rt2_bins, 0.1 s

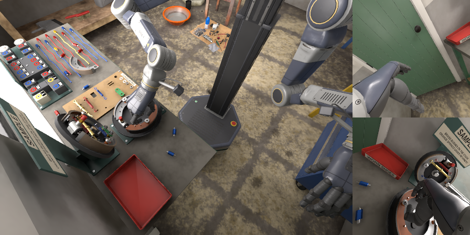R 524 -127 84, 4 -1 -100, 99 -14 4, 13, tips 17 27 107, 18 66 108, 6 43 74, -10 40 66, -21 39 59. L 443 405 164, 29 0 -96, -96 0 -29, 96, tips 15 12 123, 21 -106 124, 4 -106 125, -13 -107 122, -28 -104 102. Base. Camera 700 138 640, -40 -27 -88, -59 81 2

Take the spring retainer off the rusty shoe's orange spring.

0 128 130 124 128 128 128 221 128 128 128 128 128 128 128 128 128 128 128 128 128 128 128 128 128 128 128 128 128 0 128 128 128 128 128 128 128 128 128 128 128 128 128 128 128 128 128 128
